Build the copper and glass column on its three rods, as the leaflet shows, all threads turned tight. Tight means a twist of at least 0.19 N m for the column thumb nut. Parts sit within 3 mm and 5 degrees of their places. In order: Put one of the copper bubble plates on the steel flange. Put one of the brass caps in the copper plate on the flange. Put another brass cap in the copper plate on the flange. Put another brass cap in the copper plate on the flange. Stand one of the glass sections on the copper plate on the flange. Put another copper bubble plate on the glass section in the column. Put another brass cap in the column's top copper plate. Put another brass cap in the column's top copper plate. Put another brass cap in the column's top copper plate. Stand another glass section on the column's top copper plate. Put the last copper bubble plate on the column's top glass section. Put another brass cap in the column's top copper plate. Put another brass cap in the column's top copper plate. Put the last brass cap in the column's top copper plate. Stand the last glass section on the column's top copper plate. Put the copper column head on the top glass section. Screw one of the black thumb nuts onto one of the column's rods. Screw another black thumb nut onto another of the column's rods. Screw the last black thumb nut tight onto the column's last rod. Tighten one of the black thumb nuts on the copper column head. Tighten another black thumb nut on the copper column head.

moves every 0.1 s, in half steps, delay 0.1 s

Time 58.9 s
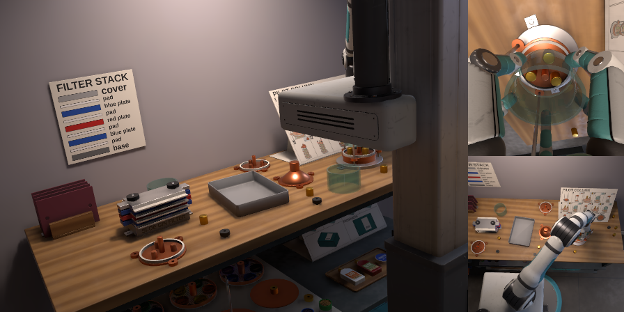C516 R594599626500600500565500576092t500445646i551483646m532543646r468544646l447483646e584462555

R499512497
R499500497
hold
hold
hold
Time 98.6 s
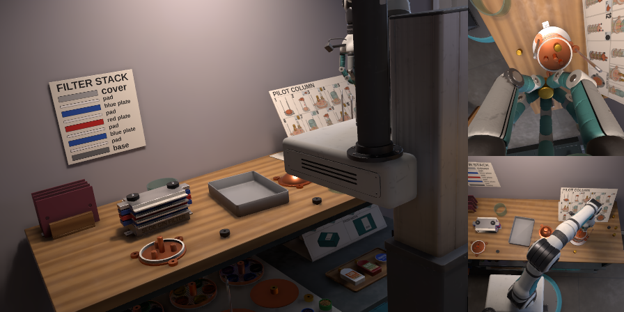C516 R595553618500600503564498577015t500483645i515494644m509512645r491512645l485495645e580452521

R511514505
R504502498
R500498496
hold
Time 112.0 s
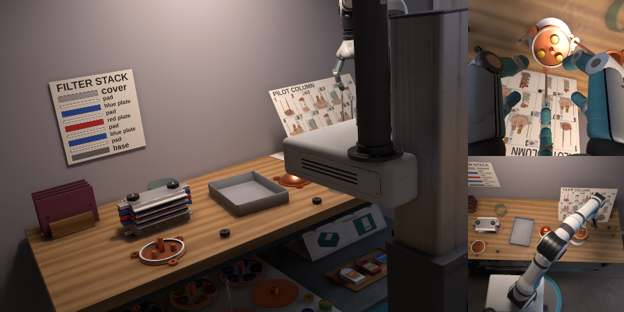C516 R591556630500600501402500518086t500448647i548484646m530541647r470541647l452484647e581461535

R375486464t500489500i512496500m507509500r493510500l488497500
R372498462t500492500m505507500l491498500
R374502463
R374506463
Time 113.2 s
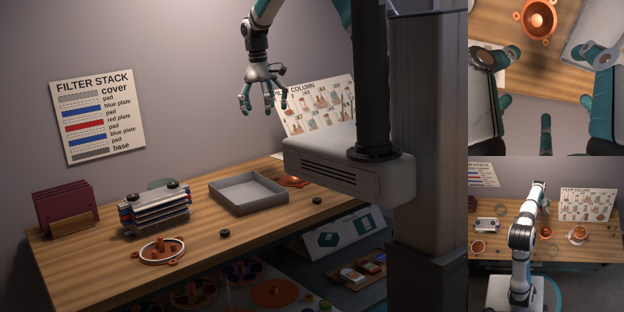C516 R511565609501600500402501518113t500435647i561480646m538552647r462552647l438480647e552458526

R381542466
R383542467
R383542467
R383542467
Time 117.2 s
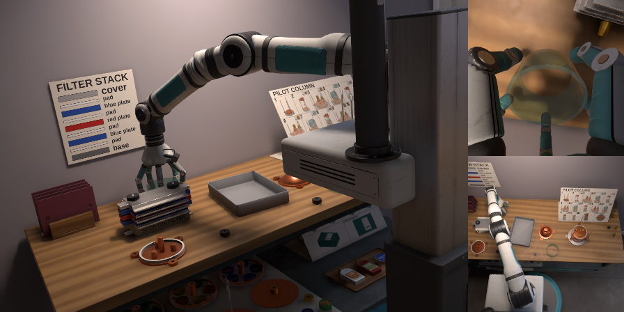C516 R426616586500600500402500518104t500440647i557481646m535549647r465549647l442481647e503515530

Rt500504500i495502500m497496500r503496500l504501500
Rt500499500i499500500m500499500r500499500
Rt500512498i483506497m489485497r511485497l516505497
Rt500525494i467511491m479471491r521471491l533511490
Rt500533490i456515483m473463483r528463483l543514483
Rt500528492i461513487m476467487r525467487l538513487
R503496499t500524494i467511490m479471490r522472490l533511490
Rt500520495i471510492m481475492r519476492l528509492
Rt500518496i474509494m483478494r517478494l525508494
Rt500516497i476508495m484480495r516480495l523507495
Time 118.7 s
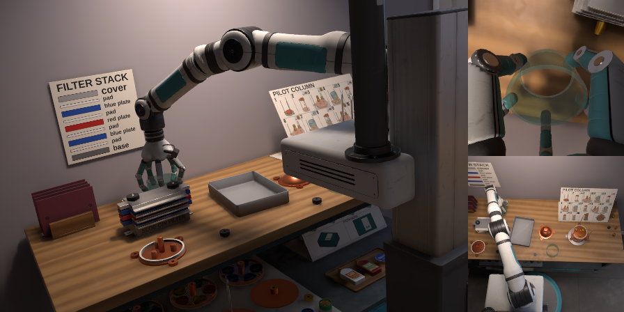C516 R427610586500600500402500518093t500447646i551483646m533545646r467545646l449484646e504512530

R565422514
R583436518
R592448519
R594452520
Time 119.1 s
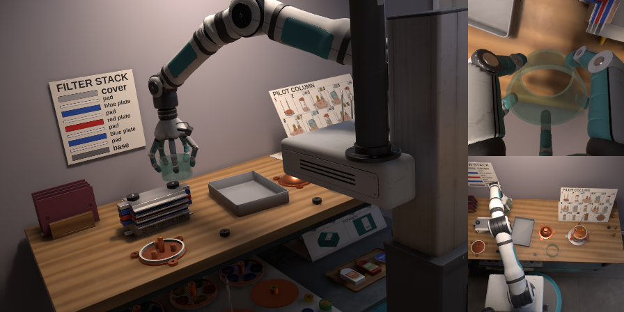C516 R441596590500600500402500518093t500447646i551483646m533545646r467545646l449484646e511492530

R594454520
R594452520
R596452521
R595452523
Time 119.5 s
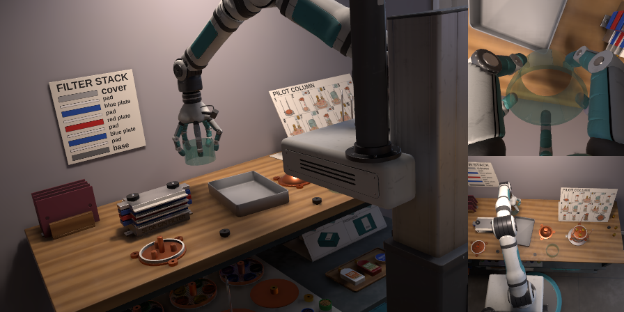C516 R461586594499600500402499518093t500447646i551483646m533545646r467545646l449484646e523477529

R594454520i478508495m485481495r516482495
R594454520
R594452520
R594452520
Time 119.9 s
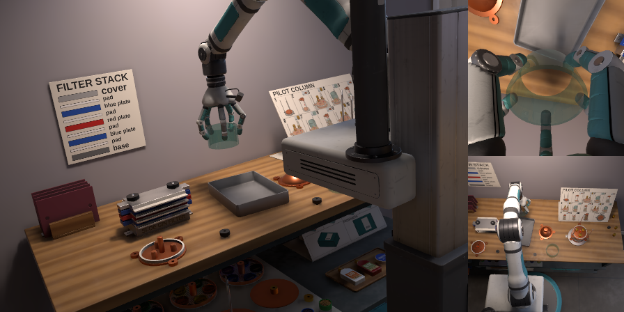C516 R481577599499600500402499518093t500447646i551483646m533545646r467545646l449484646e535467528

R596454521
R595454523
R593452522
R594452520
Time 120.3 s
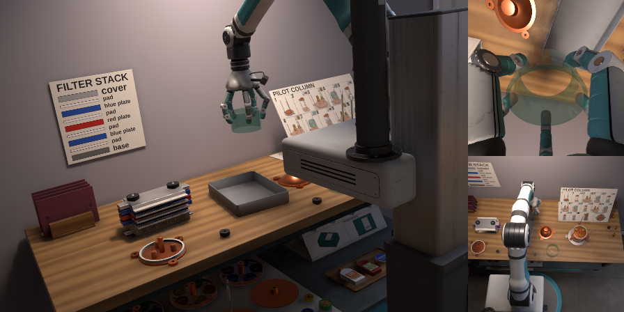C516 R501567604499600500402499518093t500447646i551483646m533545646r467545646l449484646e546459525

R594454520
R594454520
R594454520
R596456521m484482495
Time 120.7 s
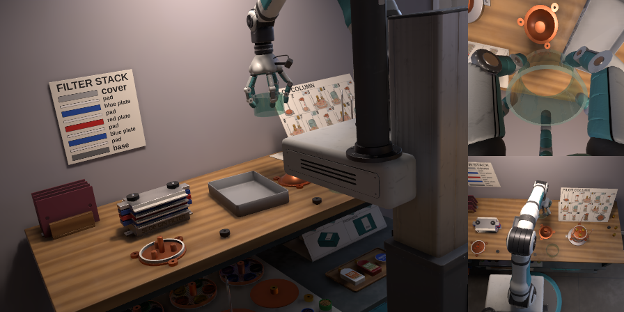C516 R521558608499600500402499518093t500447646i551483646m533545646r467545646l449484646e555454522

R596458521
R597464523
R598470521
R600476522
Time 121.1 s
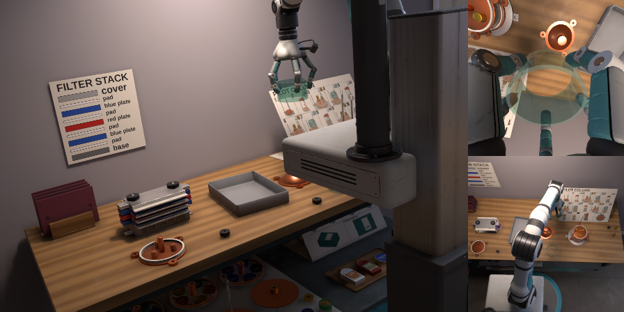C516 R542550613500600500402499518093t500447646i551483646m533545646r467545646l449484646e563452520

R600482522
R602488523
R603494521
R603496521
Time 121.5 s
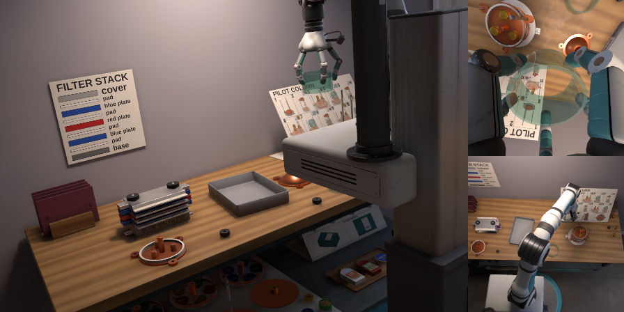C516 R563547619499600500402499518093t500447646i551483646m533545646r467545646l449484646e570452521

R603496521
R602496523501502498500
R594508520
R580526516
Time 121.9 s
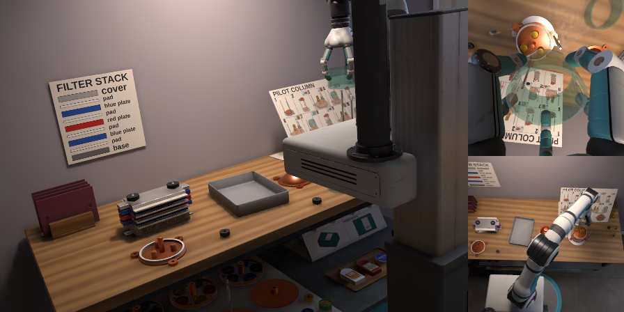C516 R585547624500600500402500519093t500447646i551483646m533545646r467545646l449484646e577455526

R556548510
R524570504
R504584498
R498588496
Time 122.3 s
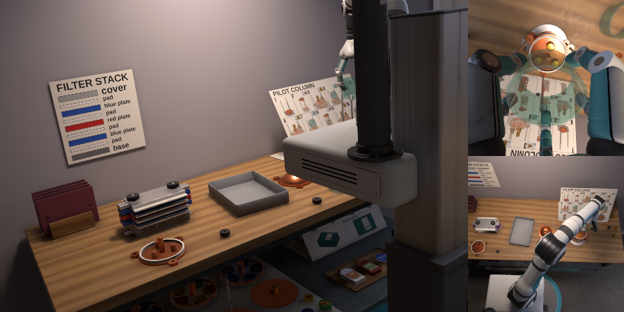C516 R595559626500600500402500519093t500447646i551483646m533545646r467545646l449484646e581459531

R499586497500500500500
R499586497
R501578498
R501562498
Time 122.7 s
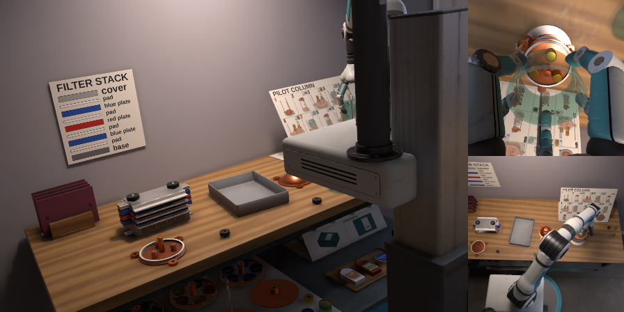C516 R595579626500600500402500518093t500447646i551483646m533545646r468545646l449484646e582464538

R501540498
hold
R501500498
hold
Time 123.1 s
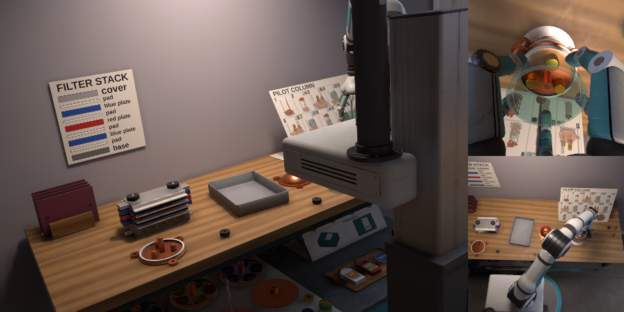C516 R595586626500600500402500518093t500447646i551483646m533545646r468545646l449484646e583468541

Rt500514497i479508495m484483495r516483495l521506496
R501498498
R498502499
R498508499
R498510499
R499510497
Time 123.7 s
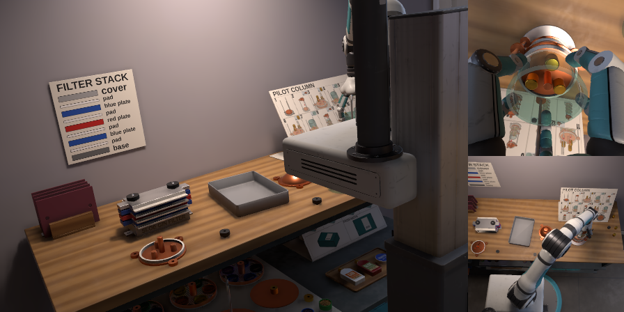C516 R595588626500600500402500518093t500447646i552483646m533545646r468545646l449484646e583468542

R499512497
R500510496
hold
hold
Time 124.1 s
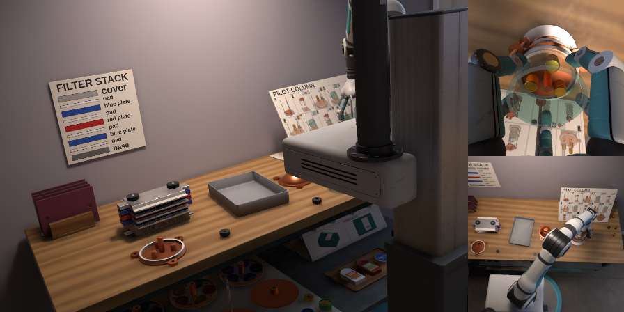C516 R594589626501600501402500519093t500447646i552484646m533545646r468545646l449484646e583469542

R502500497
R502492497
R501484498
R499480497
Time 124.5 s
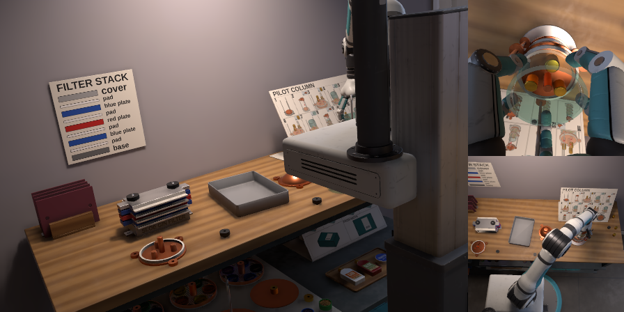C516 R594588626500600500402500519093t500447646i552484646m533545646r468545646l449484646e583469542

R500482496
hold
R501496498
hold
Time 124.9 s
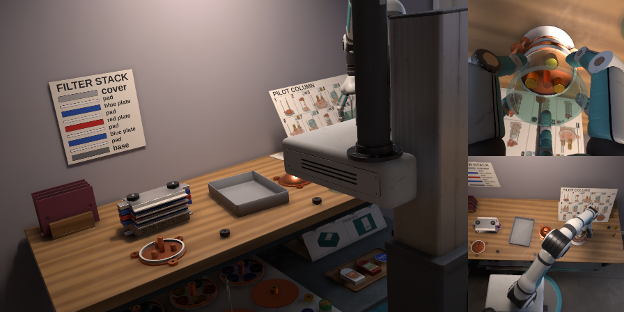C516 R595586626500600500402500519093t500447646i552484646m533545646r468545646l449484646e583467541

hold
Rt500514498i478508495m483482495
R498498499
R497498498
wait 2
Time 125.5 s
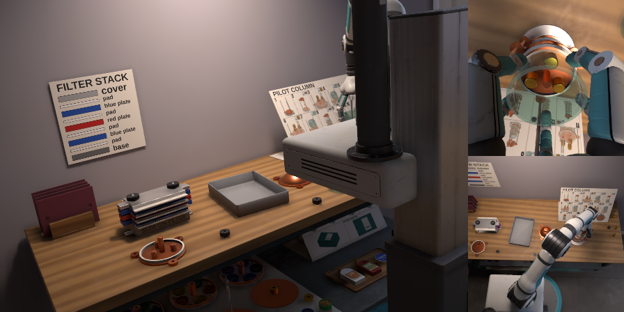C516 R594586626500600500402500519093t500447646i552484646m533545646r467545646l449484646e583468541

hold
R499502497t500513498i479508495m484483496r516484496l520507496
R500506496
R500510496
R501510498
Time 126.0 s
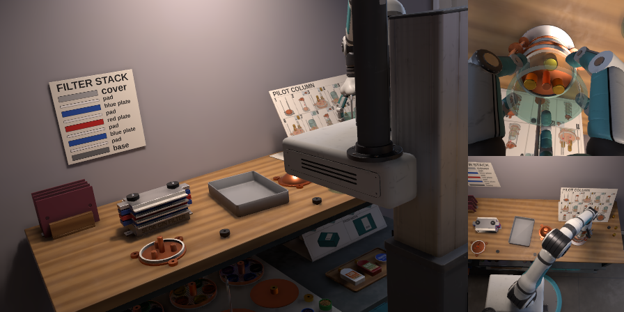C516 R594588626500600500402500519094t500447646i552484646m533546646r467545646l449484646e583468542

R499510497
R499510497
R499506497
hold
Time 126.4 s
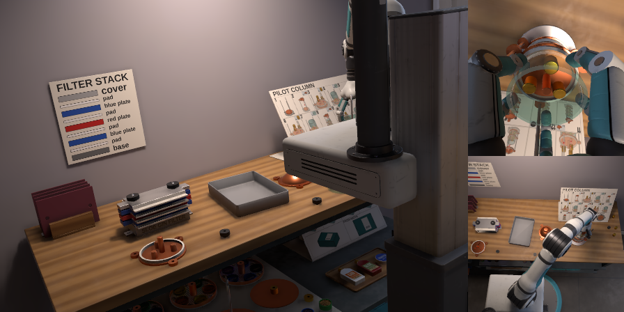C516 R594590626500600500402500519094t500447646i552484646m533546646r467545646l449484646e583469543

hold
Rt500507499i490504499m492491499r508492499l510503499
Rt500499500i500500501m500500501r500500501l500500501
Ri501500500m500501500r500501500l499500500
hold
Rt500499500m500500499r500500499
Ri501500500m500501500r500501500l499500500
Rt500495500i504498500m503504500r498504500l495498500
Rt500493500i507497500m504506500r496506500l493497500
Ri505498500m503503500r497504500l495498500
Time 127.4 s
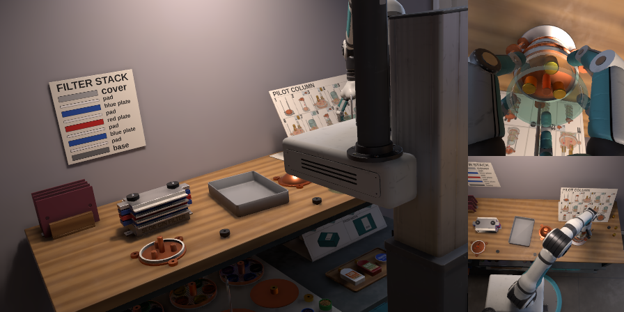C516 R594590626500600500402500519101t500444646i555483647m535549647r466548646l445483647e583469543

Ri502499500m501500500r499501500
Rm499498500r500498500
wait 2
R501472498t500504500i497501500m498498500r502497500l503500500
R501442498t500507500i493502500m496495500r504495500l507502500
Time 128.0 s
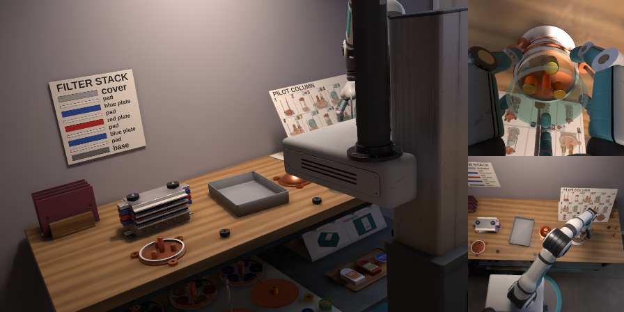C516 R594590626500600500402500519108t500438646i559481647m536550646r463550646l441481647e583469543

R499410497t500510500i490503500m495492500r506493500l510503500
R499388497t500511500i489503500m494491500r507491500l511503500
R499372497t500511500i489504500m493491500r507491500l511503500
R495374492t500511500i489504500m493491500r507491500l511503500
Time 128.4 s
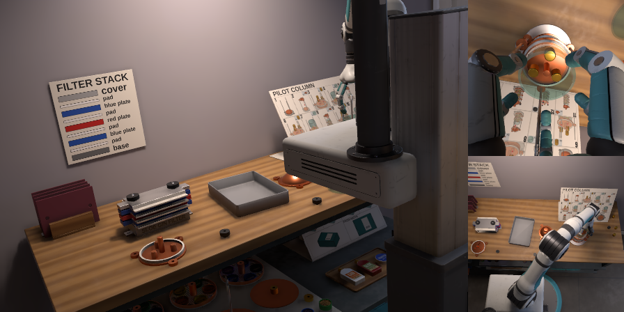C516 R594573626500600500402500519090t500448647i550484647m532543647r469543646l450484647e582463536

R470398473500496500500t500511500i489504500m493491500r507491500l511504500
R440432449500492500500t500511500i489504500m493490500r507490500l511504500
R416476431500490500500t500511500i489503500m493490500r507490500l511504500
R406510420497490501500t500511500i489503500m493490500r507490500l511504500
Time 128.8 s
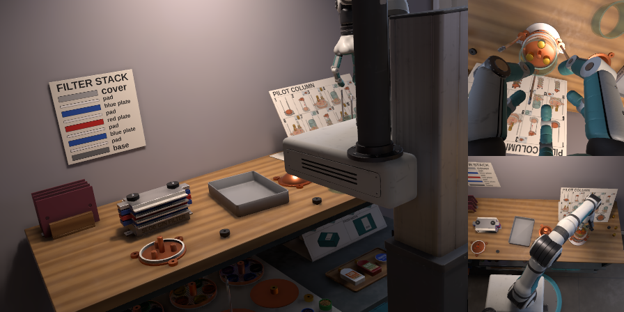C516 R588552620500600501401500516062t500463647i537488647m523532647r477532647l463488647e578454525

R401528417497490501500t500511500i489504500m493490500r507491500l511504500
R403530418500490500500t500505500i495502500m494491500r506491500l506502500
R403530418500488500500t500505500i495502500m497496500r503496500l506502500
R404530416499488502500t500501499i498501499m499499499r501499499l503501499
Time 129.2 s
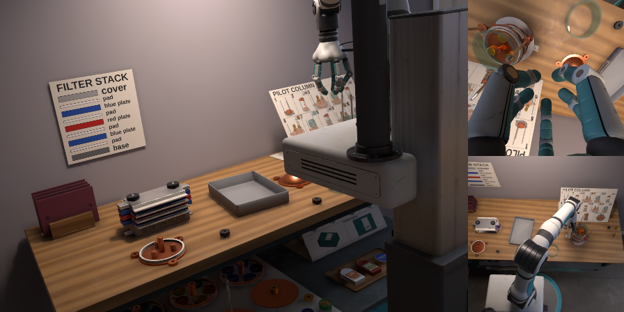C516 R567556604501600500400501508035t500475647i525492647m515521647r485521647l475492647e572448512

R406530417499490502500t500512495i483505492m491487492r509488492l517505492
R405530419499490502500t500501500i498500500m499499500r501499500l502500500
R405530419499488502500t500503499i495501498m497496498r503496498l506502498
R405530419499488502500t500508496i488504494m493490494r507490494l512504493
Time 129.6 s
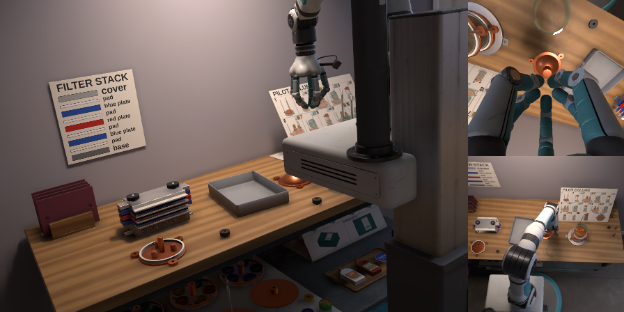C516 R546563586501600500400501500017t500482644i516495643m510513643r490514643l485495643e567445504

R405530419499490502500t500497501i504499502m502503502r498503502l496499502
R405530419501490503500t500494503
R405528419501488503500
R405528419499488502500i504499502
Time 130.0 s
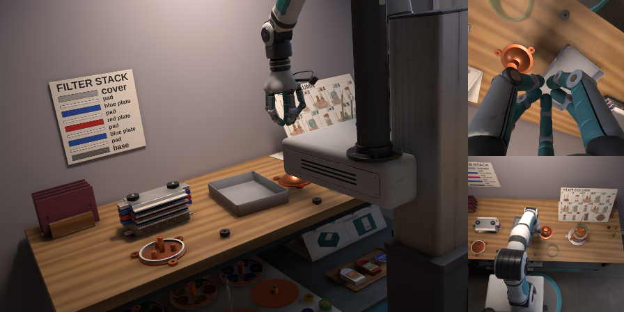C516 R525570569501600500400501492020t500480645i517494645m510514645r490515645l484495645e563444498

R405530419499490502500
R404530421499490502500
R404530421499490502500
R404530421499488502500
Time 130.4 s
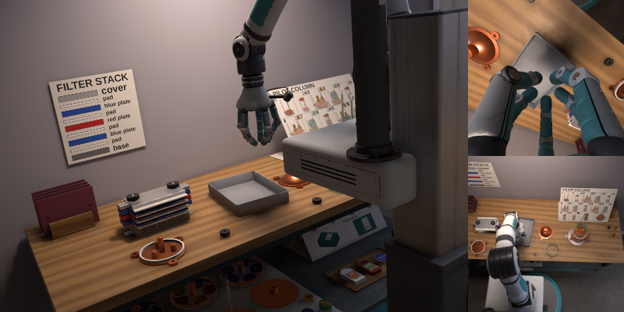C516 R504576551501600501401501484027t500478647i521493647m512517646r487518646l480494647e556445497

R404530421499488502500
R402530420499490502500
R402530420499490502500
R404530421499488502500
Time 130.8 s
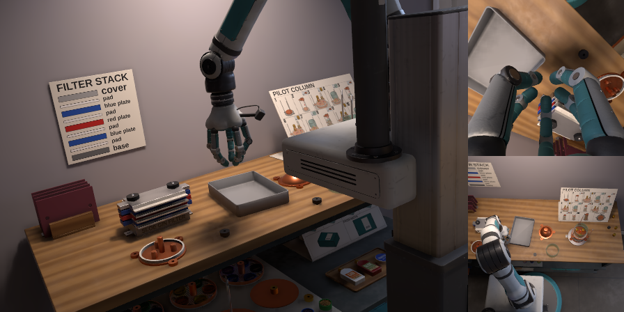C516 R482583534501600501403501476027t500478647i521493647m512517646r487518646l480494647e543448497

R404530421498488503500
R404530421498490503500
R402528423499490502500
R402528423499488502500
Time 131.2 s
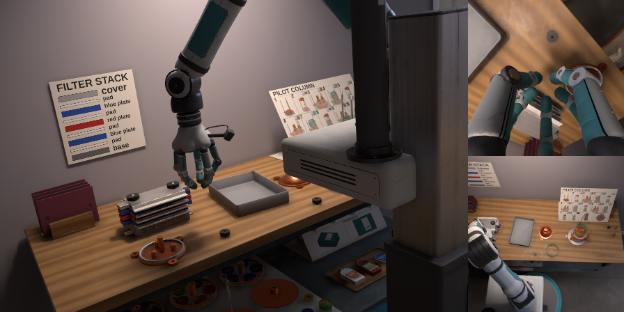C516 R461590516501600500405501468027t500478647i521493647m512517646r487518646l480494647e529455494

R409528424499490502500
R419528431499492502500
R442532453499494502500
R470532476499496502500
